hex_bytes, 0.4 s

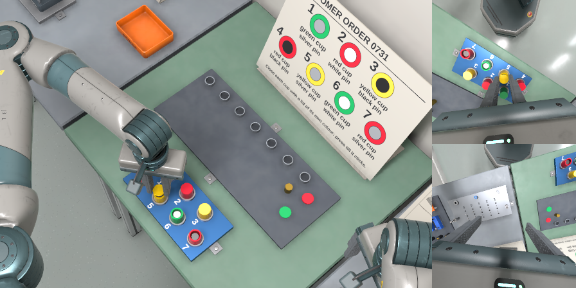R 280 1051 241, 0 100 0, -30 0 96, 128. L -117 1205 498, 0 100 0, -99 0 17, 27. Camera 1267, 1 89 45, 100 -1 0

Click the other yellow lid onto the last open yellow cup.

8007FF800800800800000801806835800800800E28
